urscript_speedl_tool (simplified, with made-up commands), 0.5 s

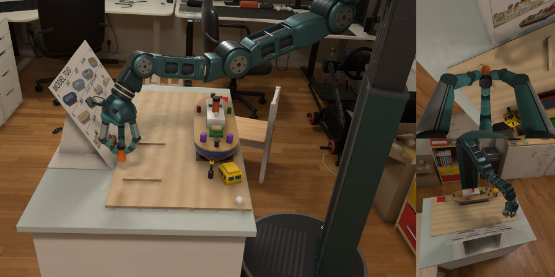R -208 609 961, 0 100 0, 79 0 62, 19, tips 0 -18 151, 15 9 151, -15 9 151. Base. Camera 716, 3 51 86, 100 -6 0

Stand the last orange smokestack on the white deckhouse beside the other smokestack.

speedl(in_tool([0.001, 0.000, -0.081, 0.00, 0.00, 0.00]), a=5)
rq_move(248)
set_thumb([0.000, 0.000, 0.000])
set_index([0.000, 0.000, 0.000])
set_middle([0.000, 0.000, 0.000])
set_base([0.000, 0.000, 0.000])
